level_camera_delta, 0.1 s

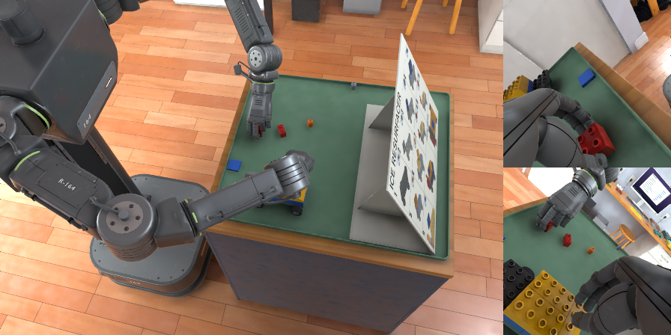R 14 847 484, 0 100 0, 26 0 96, 8, tips 12 29 104, 20 49 105, 5 50 106, -8 33 55, -18 33 50. L -76 936 699, 0 100 0, 24 0 97, 27, tips 13 -19 104, 20 -59 105, 5 -59 105, -8 -34 54, -18 -33 49. Base. Camera 958, -8 85 52, 100 10 0

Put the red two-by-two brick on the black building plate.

R500500500500500500501t500499500i500501500m500500500r500500501l500500500 L500496500500500500485t501482495i499510497m500509497r500500498l501500498 B500500500
